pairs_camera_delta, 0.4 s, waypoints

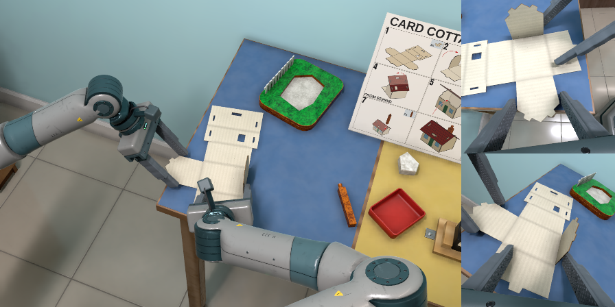R -10 89 1232, 7 -25 96, 99 -11 -10, 88. L -127 31 1272, 51 57 65, -20 81 -56, 79. Base. Camera 1094, 3 -56 -82

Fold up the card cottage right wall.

R: position x=+0 y=+1 z=+1 rotation rx=-0.1 ry=+0.2 rz=-0.1 grip=-1 | L: position x=-1 y=+1 z=+3 rotation rx=+0.0 ry=-0.9 rz=-1.2 | base forward=+0 left=+0 turn_left=+0.0
